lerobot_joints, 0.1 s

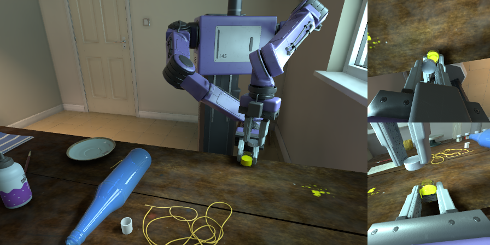R joints 71 10 59 89 -47 134 79, 547 -80 24, 89 -42 -18, -42 -91 0, 33. L joints 108 -14 45 54 116 74 168, 563 -73 95, 3 -3 -100, -65 -76 0, 30. Torso joints 704. Camera 1078 -325 375, -92 9 -39, 10 100 0
{"right_j1.pos": 71.2, "right_j2.pos": 9.6, "right_j3.pos": 59.1, "right_j4.pos": 89.1, "right_j5.pos": -47.3, "right_j6.pos": 133.7, "right_j7.pos": 78.5, "right_grip.pos": 36, "left_j1.pos": 107.8, "left_j2.pos": -13.6, "left_j3.pos": 44.9, "left_j4.pos": 54.4, "left_j5.pos": 115.8, "left_j6.pos": 74.5, "left_j7.pos": 168.3, "left_grip.pos": 32, "t1.pos": 703.6}

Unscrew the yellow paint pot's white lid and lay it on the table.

{"right_j1.pos": 75.7, "right_j2.pos": 17.8, "right_j3.pos": 54.9, "right_j4.pos": 100.5, "right_j5.pos": -49.5, "right_j6.pos": 137.1, "right_j7.pos": 78.8, "right_grip.pos": 0, "left_j1.pos": 106.8, "left_j2.pos": -15.2, "left_j3.pos": 45.5, "left_j4.pos": 52.9, "left_j5.pos": 115.2, "left_j6.pos": 71.6, "left_j7.pos": 169.2, "left_grip.pos": 22, "t1.pos": 703.6}
